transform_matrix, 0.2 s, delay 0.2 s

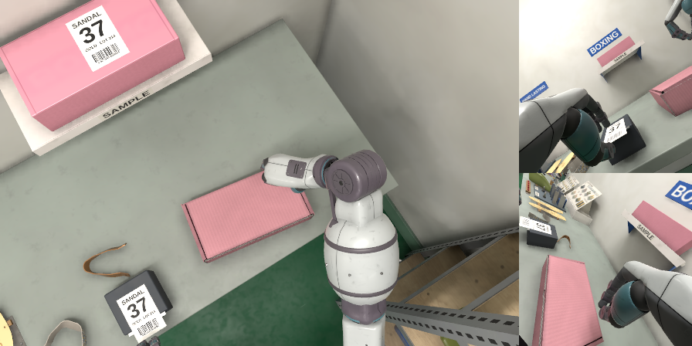R 577 -536 202, 15 -1 -99, 71 70 9, 0, tips 21 49 153, 30 64 154, 6 63 154. L 374 -106 118, 63 4 -77, -77 -5 -63, 32, tips 21 -32 153, 30 -84 155, 6 -84 154. Base. Camera 392 -375 1245, 21 -12 -97, -49 -87 0
right matrix: -0.694 0.705 0.145 0.577 0.711 0.703 -0.014 -0.536 -0.112 0.094 -0.989 0.202; gripper: 0.000; thumb: 0.021 0.049 0.153; index: 0.030 0.064 0.154; middle: 0.006 0.063 0.154
left matrix: 0.062 -0.773 0.631 0.374 -0.998 -0.046 0.042 -0.106 -0.003 -0.633 -0.774 0.118; gripper: 0.032; thumb: 0.021 -0.032 0.153; index: 0.030 -0.084 0.155; middle: 0.006 -0.084 0.154
base: 0.000 0.000 0.000

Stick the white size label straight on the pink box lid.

right matrix: -0.694 0.705 0.144 0.577 0.711 0.703 -0.014 -0.536 -0.111 0.093 -0.989 0.200; thumb: 0.022 0.050 0.152; index: 0.030 0.063 0.154; middle: 0.006 0.063 0.153
left matrix: 0.049 -0.626 0.778 0.396 -0.999 -0.031 0.037 -0.105 0.001 -0.779 -0.627 0.081
